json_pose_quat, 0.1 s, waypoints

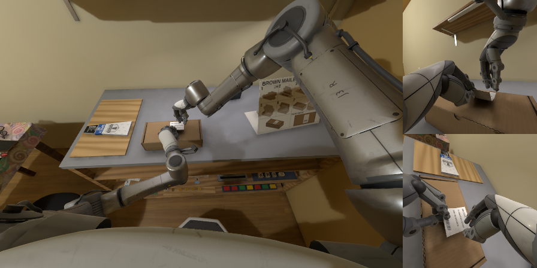R 623 152 937, -7 -5 -100, 58 81 -9, 12, tips 16 36 134, 25 64 135, 7 64 135, -11 65 131. L 558 186 931, 77 2 -64, -46 -68 -57, 0, tips 18 -46 133, 25 -54 135, 6 -53 134, -11 -46 129. Base. Head 5 53. Camera 130 9 1492, 60 5 -80, 9 -100 0
{"right": {"position": [0.623, 0.152, 0.937], "rotation": [0.027, -0.305, -0.951, 0.037], "gripper": 0.012, "thumb": [0.016, 0.036, 0.134], "index": [0.025, 0.064, 0.135], "middle": [0.007, 0.064, 0.135], "ring": [-0.011, 0.065, 0.131]}, "left": {"position": [0.558, 0.186, 0.931], "rotation": [0.179, -0.832, 0.358, -0.384], "gripper": 0.000, "thumb": [0.018, -0.046, 0.133], "index": [0.025, -0.054, 0.135], "middle": [0.006, -0.053, 0.134], "ring": [-0.011, -0.046, 0.129]}, "base": [0.000, 0.000, 0.000], "head": [0.089, 0.921]}

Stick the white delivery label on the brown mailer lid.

{"right": {"position": [0.618, 0.177, 0.927], "rotation": [0.021, -0.307, -0.951, 0.036], "gripper": 0.011, "middle": [0.007, 0.063, 0.135]}, "left": {"position": [0.554, 0.184, 0.917], "rotation": [0.179, -0.833, 0.355, -0.384], "thumb": [0.012, -0.070, 0.120], "index": [0.019, -0.030, 0.121], "middle": [0.006, -0.047, 0.130], "ring": [-0.011, -0.047, 0.129]}, "head": [0.091, 0.920]}
